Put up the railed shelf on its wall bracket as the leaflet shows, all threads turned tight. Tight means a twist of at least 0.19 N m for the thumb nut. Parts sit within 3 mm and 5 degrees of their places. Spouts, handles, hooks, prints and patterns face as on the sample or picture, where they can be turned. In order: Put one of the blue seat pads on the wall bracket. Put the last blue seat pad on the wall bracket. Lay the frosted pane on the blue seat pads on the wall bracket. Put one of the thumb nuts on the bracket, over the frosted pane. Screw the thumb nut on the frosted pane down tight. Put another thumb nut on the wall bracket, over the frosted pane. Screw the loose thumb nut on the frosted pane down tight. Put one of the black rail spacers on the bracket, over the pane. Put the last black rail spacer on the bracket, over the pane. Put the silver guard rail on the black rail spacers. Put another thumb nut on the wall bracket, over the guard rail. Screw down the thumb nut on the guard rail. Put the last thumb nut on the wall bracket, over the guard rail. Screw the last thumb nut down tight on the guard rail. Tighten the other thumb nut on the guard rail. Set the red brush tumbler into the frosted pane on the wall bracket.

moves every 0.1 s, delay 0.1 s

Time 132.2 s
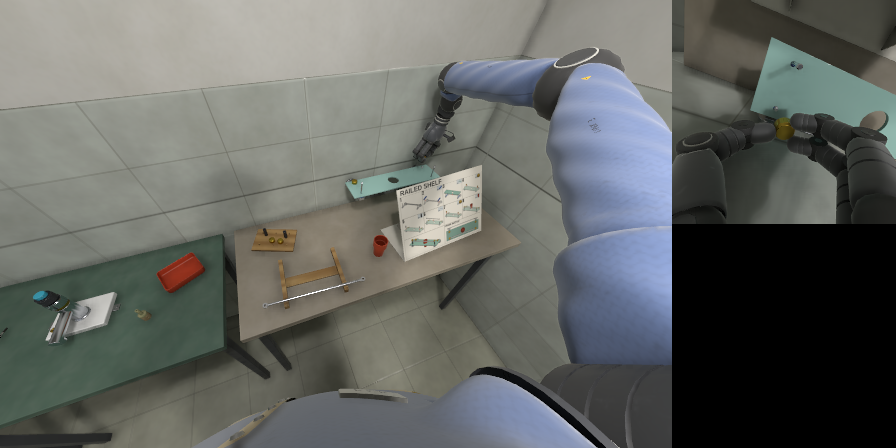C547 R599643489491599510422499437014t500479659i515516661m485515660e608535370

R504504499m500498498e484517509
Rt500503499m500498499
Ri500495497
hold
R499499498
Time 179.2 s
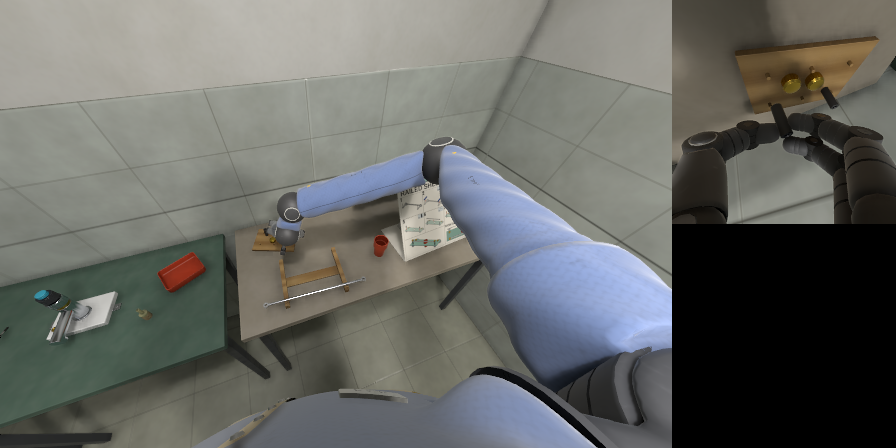C547 R442679405475570567406467499004t500484658i515513660m485509659e566579379

R500498499
R501494499
R504489501
R513483505500501499500
R522478510499502498500e520484502
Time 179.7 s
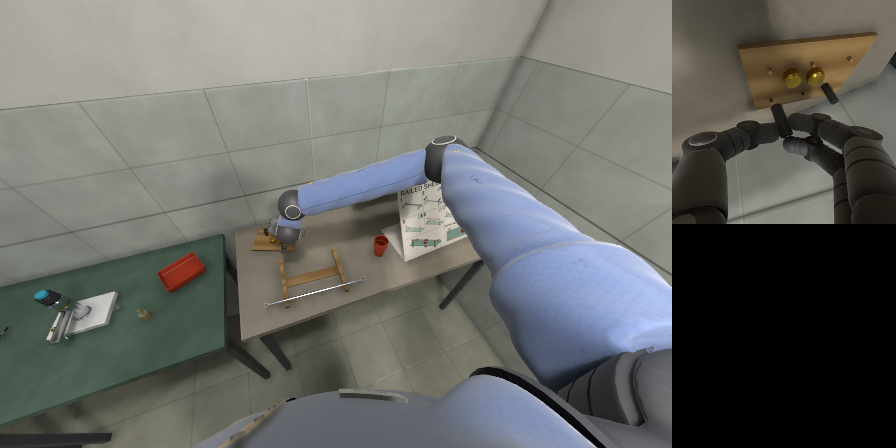C547 R444676406475570567406467499004t500484658i515513660m485509659e567578379

R531475515497504495500e516476503
R537474518494507492500e509475503
R540475519493509489500e500474503
R541475520493510488500e497473503
R541476520494511488500e493463504
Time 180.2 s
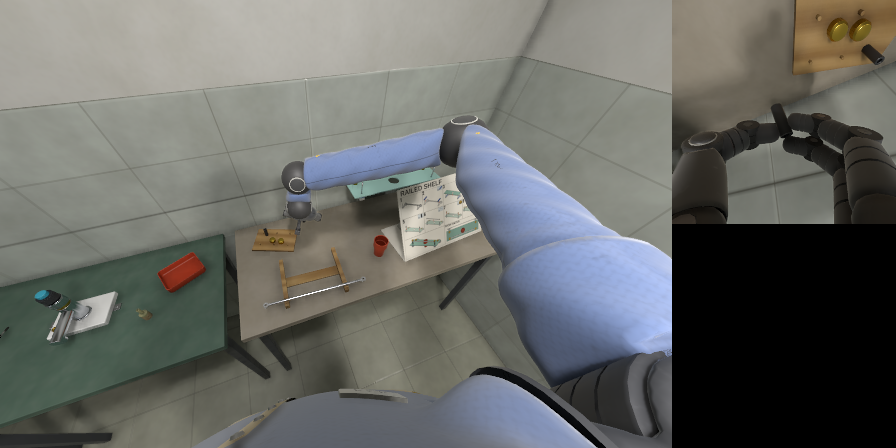C547 R463664415491577563403479511004t500484658i515513660m485509659e574566380

R541477520495511488500e486445504
R541476519497510490500e488434501
R542474520499509494500e499432496
R543474520501507499500e522452492
R545474519504505503500e545477489
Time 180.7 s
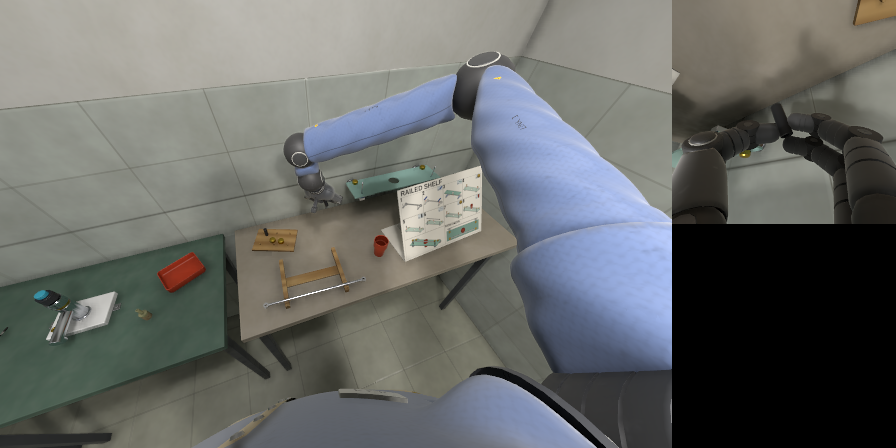C547 R487651427513580559404494528004t500484658i515513660m485509659e572536380

R546476519506504507500e560492486
R545475519507503509500t500501500i500495498e566497482
R543475519508502510500e568500478
R540475517508502509500e567502474
R535477515507501508500e557502475
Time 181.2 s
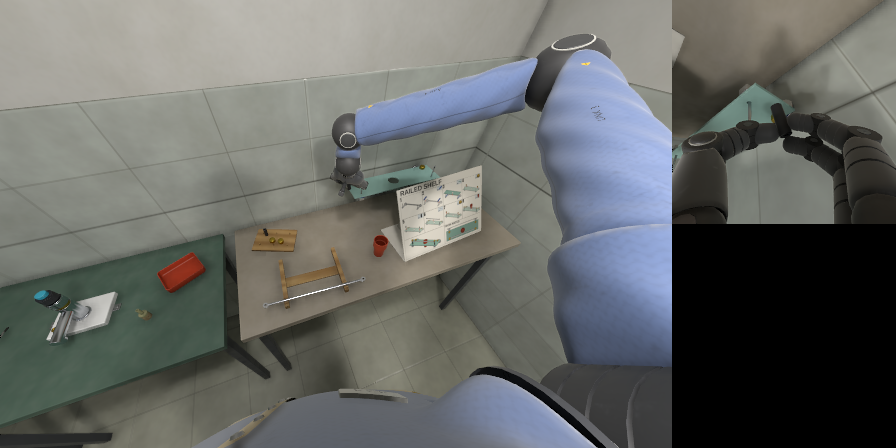C547 R513637440504573568409475533005t500484659i515512660m485509659e609529369

R529481512505500506500e548504477
R520486508503500503500
R512491505
R504495502
hold
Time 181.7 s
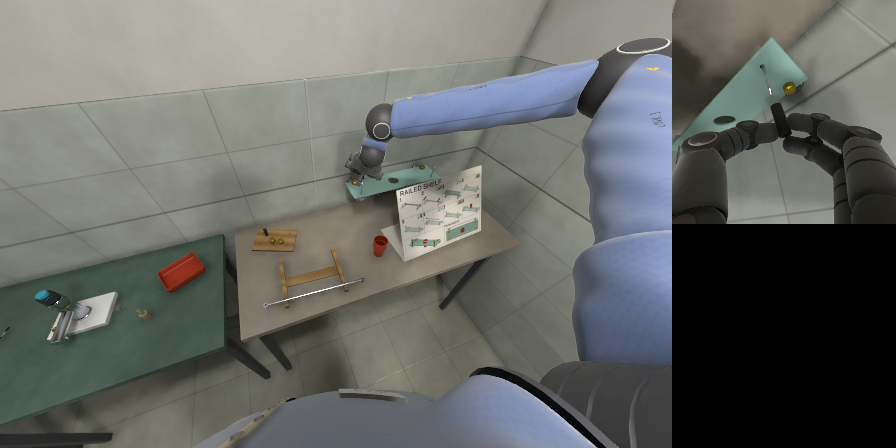C547 R523631445500570571411468532005t500483659i515512660m485509659e623529362

hold
R499502498501500501500
R499506498
R500509498
R499509499
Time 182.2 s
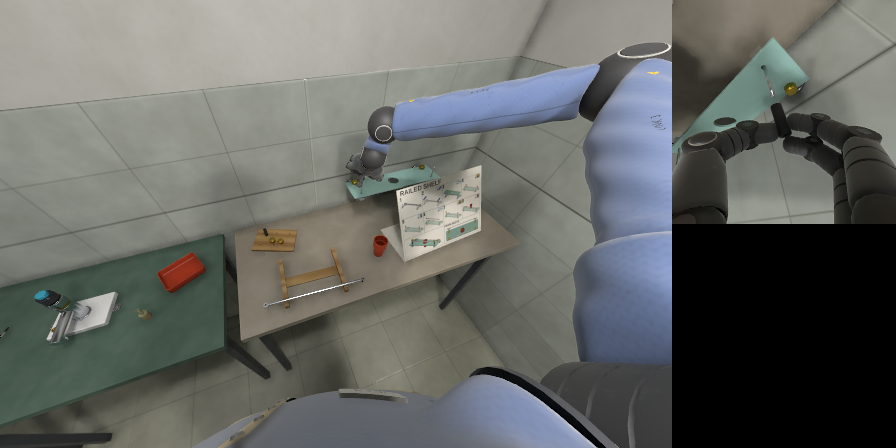C547 R523634445500570572411467532005t500483659i515512660m485509659e624531362

R498508499
R498506498
R499504498
R499503498
R499502498
